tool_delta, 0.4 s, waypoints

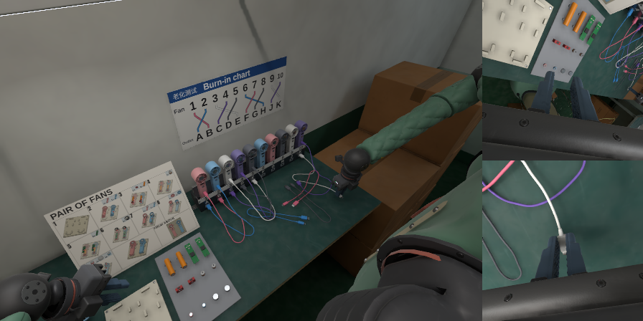R 383 797 673, -5 99 10, 89 0 46, 11. L -325 588 217, 31 87 39, 54 -50 68, 24. Base. Camera 842, -4 66 75, 100 5 0

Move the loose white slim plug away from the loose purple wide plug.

R463498519503499476489 L500500500501500500500 B500500501
